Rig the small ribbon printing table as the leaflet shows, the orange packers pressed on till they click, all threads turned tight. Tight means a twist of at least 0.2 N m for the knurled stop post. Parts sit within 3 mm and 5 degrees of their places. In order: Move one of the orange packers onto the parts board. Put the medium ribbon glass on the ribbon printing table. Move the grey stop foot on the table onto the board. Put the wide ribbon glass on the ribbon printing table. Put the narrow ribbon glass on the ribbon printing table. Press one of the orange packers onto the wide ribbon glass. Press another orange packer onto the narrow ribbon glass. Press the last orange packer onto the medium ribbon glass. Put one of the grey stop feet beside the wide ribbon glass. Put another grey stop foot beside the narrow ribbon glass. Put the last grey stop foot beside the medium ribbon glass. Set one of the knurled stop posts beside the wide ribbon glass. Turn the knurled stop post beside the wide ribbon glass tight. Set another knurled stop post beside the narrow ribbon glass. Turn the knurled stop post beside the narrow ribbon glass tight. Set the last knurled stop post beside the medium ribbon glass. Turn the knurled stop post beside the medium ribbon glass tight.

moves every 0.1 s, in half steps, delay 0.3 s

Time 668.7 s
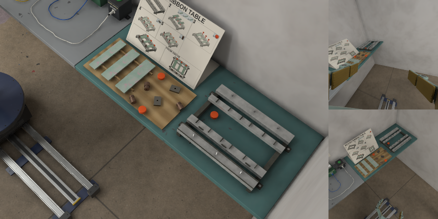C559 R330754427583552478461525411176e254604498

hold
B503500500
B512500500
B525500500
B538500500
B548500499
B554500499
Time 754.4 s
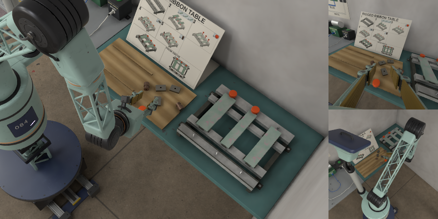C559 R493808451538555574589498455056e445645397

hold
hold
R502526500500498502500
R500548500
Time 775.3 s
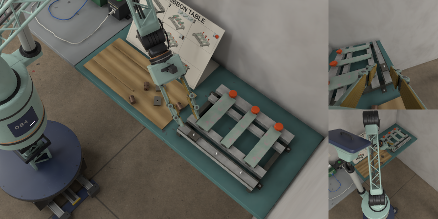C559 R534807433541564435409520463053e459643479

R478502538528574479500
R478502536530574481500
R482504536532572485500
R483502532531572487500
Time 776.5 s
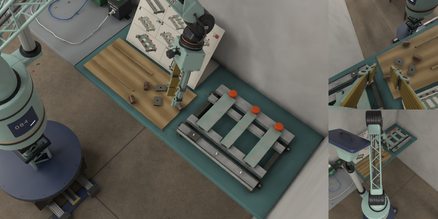C559 R522808456479593471480525595053e460642474

R487502529535562507500
R485502529535562507500
R485502527533560509500
R485500527533558511500
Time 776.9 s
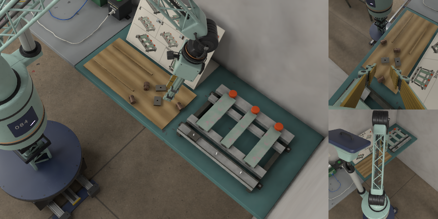C559 R518808463472596504527504596053e460642461

R487502527533558515500
R487504527531556515500
R487504529530554517500
R485504529528552517500
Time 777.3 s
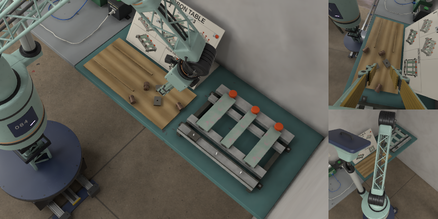C559 R515808469474590535565489575053e460642449

R488506525526548519500
R488506525526546519500
R490512523526544519500
R488518519522540520500
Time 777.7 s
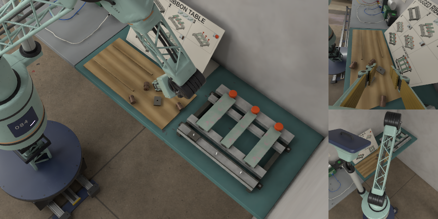C559 R513809476482578559590488543053e461645439

R493528511517532516500
R497534506513522511500
R500526500507512507500
R500512500
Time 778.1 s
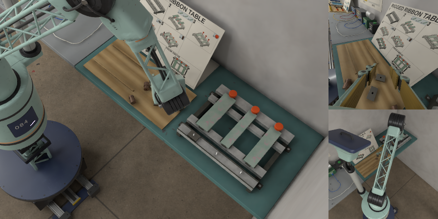C559 R510811480493566574599497512053e464649431

hold
hold
R500516498500500498500
R500532496
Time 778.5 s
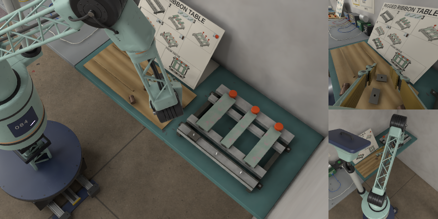C559 R510816481496563578600500505053e467655427

R500540496
R500538498
R500536498
R500530500498500500500
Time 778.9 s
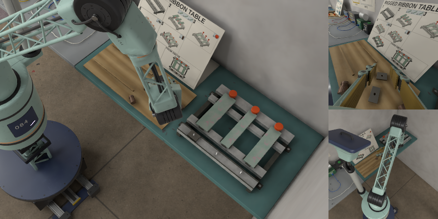C559 R510820480496563578600500505053e469657426

R498516500
R500506500
hold
hold
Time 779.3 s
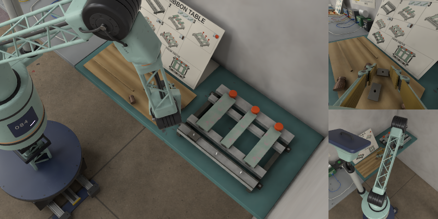C559 R510827480496563578600500505053e474663425

R500500500500500500477
hold
R500500500
hold
hold
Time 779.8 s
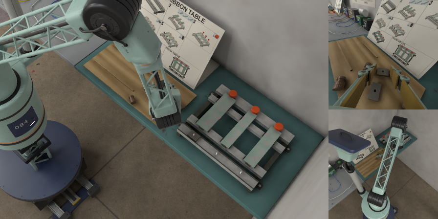C559 R510827480496563578600500505053e474663425

hold
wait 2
R500470500
R500438498
R503414490498506500500
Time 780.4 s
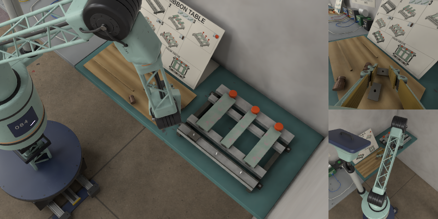C559 R510827480496563578600500505043e474663425

R514412479500514500500
R531426451502518500500
R550450422504520500500
R564476404504524500500
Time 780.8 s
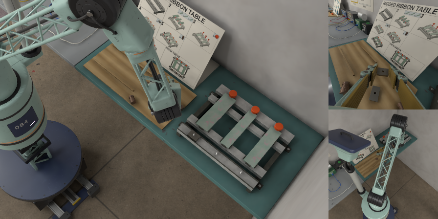C559 R511814479500564577600499501043e467654426

R569494394504528500500
R569500390502532498500
R571502390500534496500
R569502390498534498500
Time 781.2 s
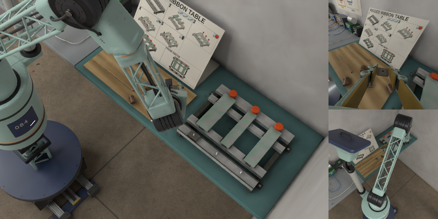C559 R522804462511563576599500485043e458647419

R569502390498534498500
R571500390498534498500
R571502390498534498500
R569504392498532498500
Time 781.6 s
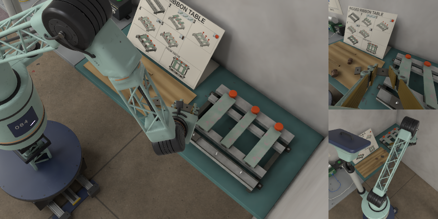C559 R536804439528563573593501464043e457651406

R567504394498530496500
R562504402498528496500
R555508413496524498500
R540522438496516498500
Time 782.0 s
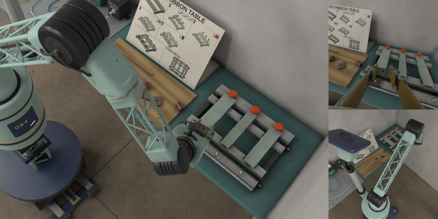C559 R551804416542562566584501445043e455655397

R526532462498510498500
R514526483
hold
hold
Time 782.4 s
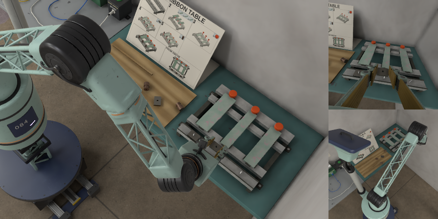C559 R561807400550563559576500435043e456661390

hold
R500502500
hold
hold
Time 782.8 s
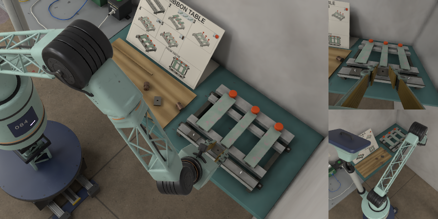C559 R562809398552562558575499433043e457663388

R500502500
hold
hold
hold
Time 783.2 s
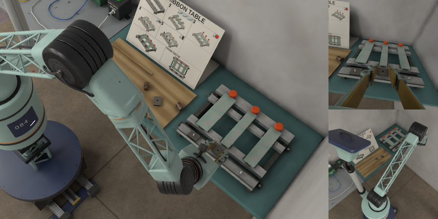C559 R562809398552563558575500434043e457663388

hold
R502504502
R504508502500502502500
R504510502
R500510500
R500512500
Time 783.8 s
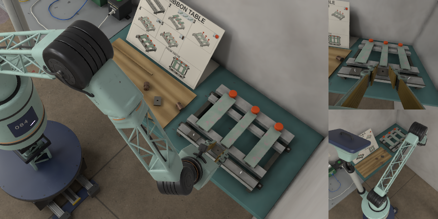C559 R562810398552563558575500434043e458664388

R500512500
R500512500
R498510500
R500512500
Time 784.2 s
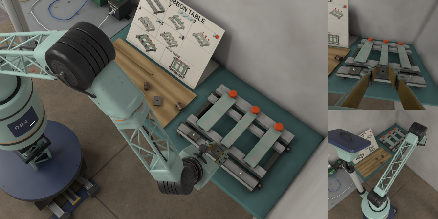C559 R562812399552563558574500433043e459665388

R500512500
R500512500
R500510500
hold
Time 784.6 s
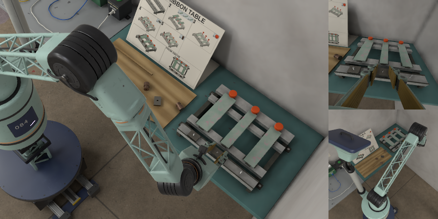C559 R562815399552563558574500433043e460666388

R500502500
R500500500498500500500
R500500500
hold
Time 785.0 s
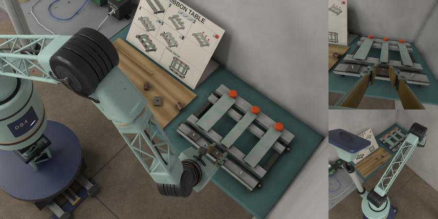C559 R563817399552563558574500433043e460668387

R500500500500500500513
hold
hold
hold
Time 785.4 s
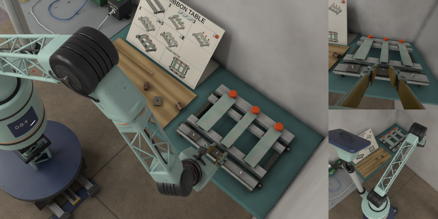C559 R562817399552563557574500433043e460668387

hold
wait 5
R495474506
R489452513500498500500
R466452539500492500500
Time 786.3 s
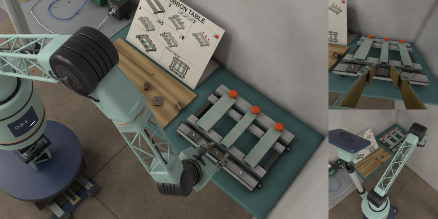C559 R562817399552563557574500433056e460668387

R445474565502486500500
R430490584504478498500
R423496587504474498500
R423500589506470499500
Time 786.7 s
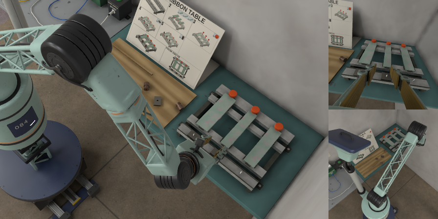C559 R558809404550563559576499435056e457661390

R423500591508466501500
R423502591508464501500
R423502591508464501500
R421500591506464501500
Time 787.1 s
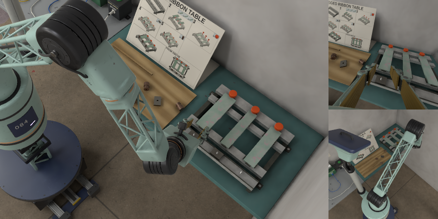C559 R541808423541561568586498449056e455655396

R421502591506464501500
R423504589508468503500
R430504582508472503500
R434510574506474503500
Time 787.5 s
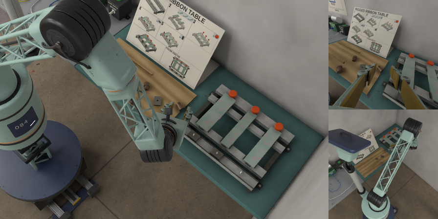C559 R525808442525558577596498471056e456654401

R443516565504478502500
R464530543504484502500
R482538520
R495530506
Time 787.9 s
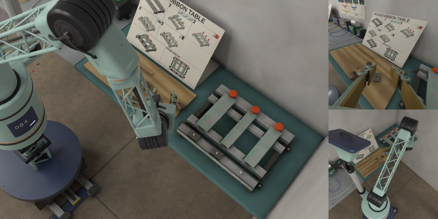C559 R510809459511556582599499488056e459653407

hold
hold
hold
R498518498500498500496
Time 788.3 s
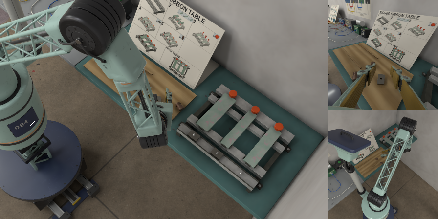C559 R507815463506555584600500493056e464658409

R496534496
R498542496
R498536498
R500536500
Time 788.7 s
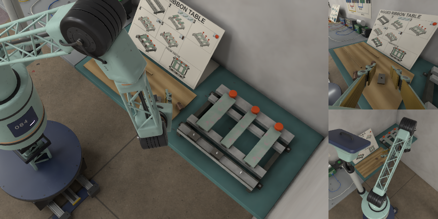C559 R506818463505555583600500494052e465659408

R500532500
R500518500
R500506500498502500500
R500500500
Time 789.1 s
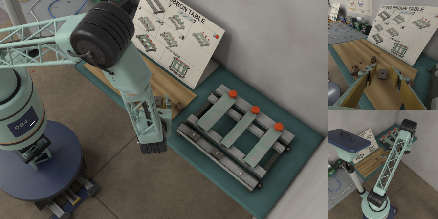C559 R506826462505554584600500494052e469666406

hold
R500498500500500500464
R500498500
hold
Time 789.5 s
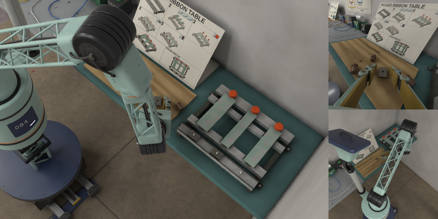C559 R506827462506555584600500493052e470668405

hold
hold
hold
hold
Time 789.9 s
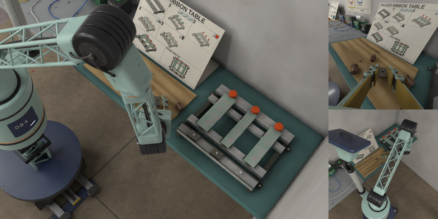C559 R506827462506555584600500493029e470668405

hold
R500472500
R500442500498496498500
R498428500487478489500
R500432500480460478500
R507438495474450475500
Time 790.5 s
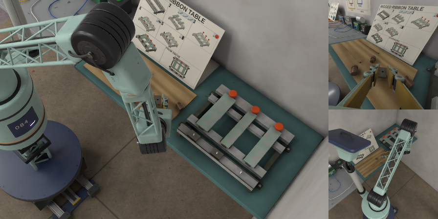C559 R506823462506554584600499493029e469666406

R511442487472448473500
R520450480470448473500
R529460471469446473500
R538472464466444475500
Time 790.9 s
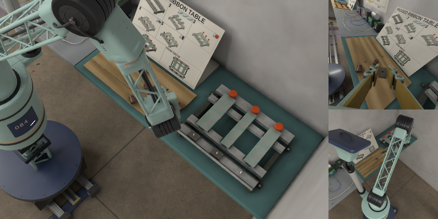C559 R507809461494567574596485522029e460651416

R540482460466444477500
R542488456464442478500
R545494454462440480500
R547500454459438484500
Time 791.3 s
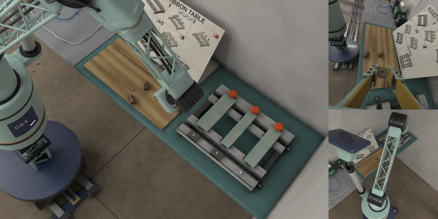C559 R513801455483583552575477562029e454641429

R547502454459438486500
R545502454459436488500
R545500454459434490500
R547500454459434492500
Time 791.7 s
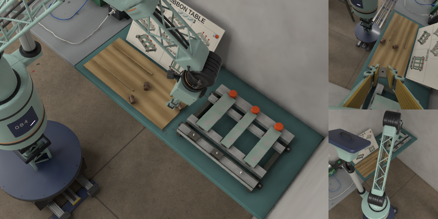C559 R522800445478595521538488592029e455639440

R547500454458434496500
R547500454458434498500
R547500452458432500500
R549500453460432502500
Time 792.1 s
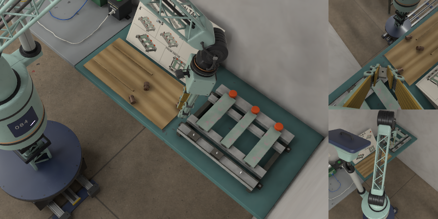C559 R531800435482597486492512599029e457640451

R549500453459432506500
R551500451459430508500
R551500449459428510500
R553498449461428512500
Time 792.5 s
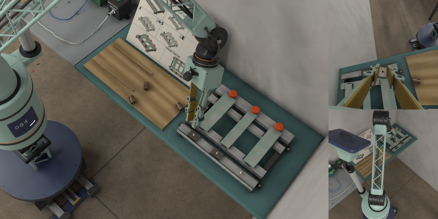C559 R541800425495589455447535577029e460642460

R555498449462432514500
R558500445464432517500
R558502443466432517500
R558500441468434517500
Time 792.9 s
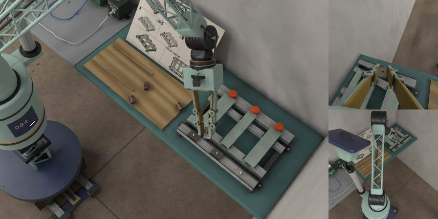C559 R553799414515575435415543530029e463645465

R562498440468436517500
R565502436468438517500
R567506434470440515500
R563514436475444514500
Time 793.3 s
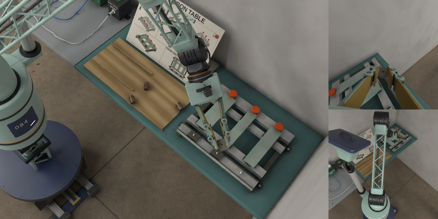C559 R565799401537563432408530477029e466648460

R558522439477450514500
R545536454481460512500
R522548476487474509500
R507542495494484503500
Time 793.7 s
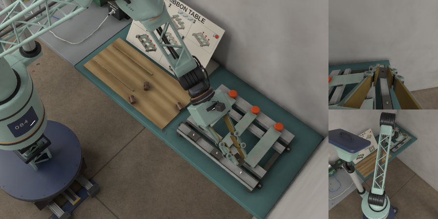C559 R579801388556555438422510438029e470653448

R498524500498492502500
hold
hold
hold
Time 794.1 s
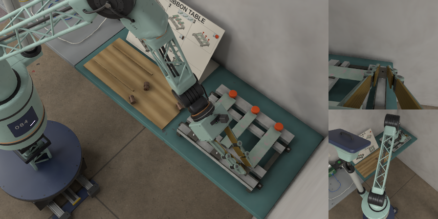C559 R583809384563554444434500425029e474659440

R500502500
R500506498500502502500
R500510498
R500510500
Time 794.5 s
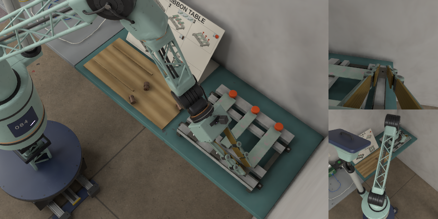C559 R583809383563554445434500425029e474660439

R498508500
R498510500
R500510500
R500510500
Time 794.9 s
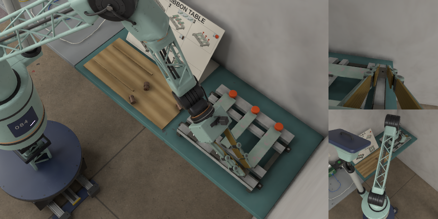C559 R583811383562555444433499425029e475661439

R500510500
R500510500
R500510500
R500510500
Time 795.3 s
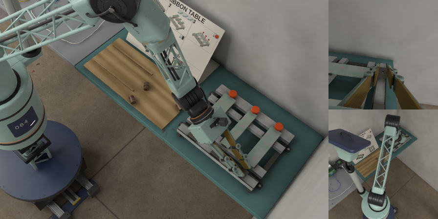C559 R583813383562555444433499425029e476662439

R500510500
R500508500
R500506500
hold
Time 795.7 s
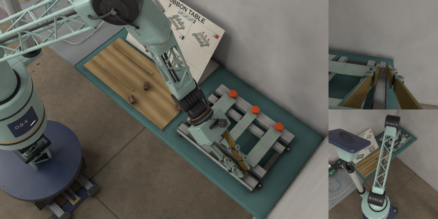C559 R583816383562555444433499425029e477664439

hold
hold
R500500500500500500512
hold
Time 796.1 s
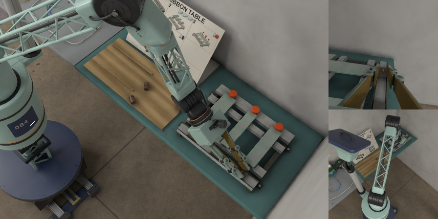C559 R583817383562555444433500425029e478665439

hold
hold
hold
hold
R493474507500500500505
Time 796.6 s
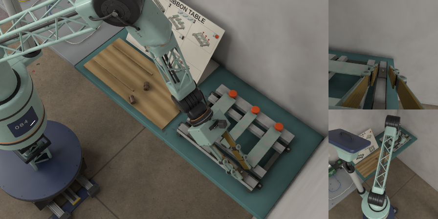C559 R583817383562555444433500425041e478665439

R484452519502502500500
R459452546502508502500
R438474574502514504500
R425490593502518504500
R418496596502522504500
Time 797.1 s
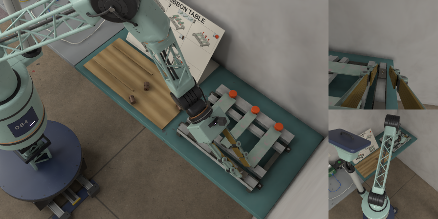C559 R582811385562555444433500426047e475660440

R418502596503526506500
R418502600503528506500
R416500600505530507500
R416502600505530509500
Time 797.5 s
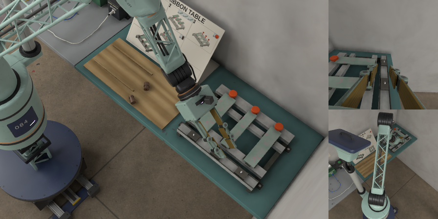C559 R567808403556557439426501433046e470652455

R416502598505530509500
R416502600505532507500
R416502600505532507500
R416502600505530507500
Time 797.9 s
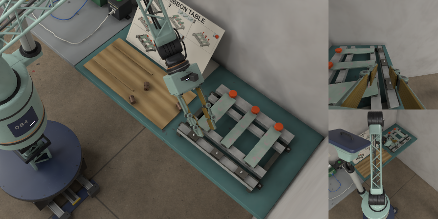C559 R549807424542561433415501448046e465648474

R416502598507530507500
R416504600507530507500
R418502600507530507500
R418502600507530507500
